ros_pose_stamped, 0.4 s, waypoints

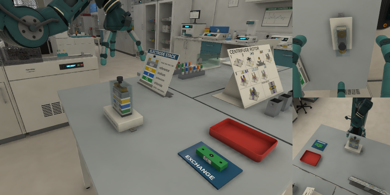R 555 191 268, 0 0 -100, -88 48 0, 148, tips 0 -84 153, 73 42 153, -73 42 153. Base. Camera 351 -413 385, 42 81 -41, 89 -46 0
pose: {position: {x: 0.5554, y: 0.1906, z: 0.2684}, orientation: {x: 0.511, y: -0.859, z: -0.001, w: 0.001}}
gripper: {position: 0.1478}
thumb: {thumb_x: 0.0000, thumb_y: -0.0842, thumb_z: 0.1525}
index: {index_x: 0.0727, index_y: 0.0420, index_z: 0.1526}
middle: {middle_x: -0.0727, middle_y: 0.0420, middle_z: 0.1526}
base: {forward: 0.0000, left: 0.0000, turn_left: 0.000}

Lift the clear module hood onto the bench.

pose: {position: {x: 0.5561, y: 0.1886, z: 0.2684}, orientation: {x: 0.511, y: -0.859, z: -0.003, w: 0.001}}
base: {forward: -0.0001, left: 0.0000, turn_left: 0.021}
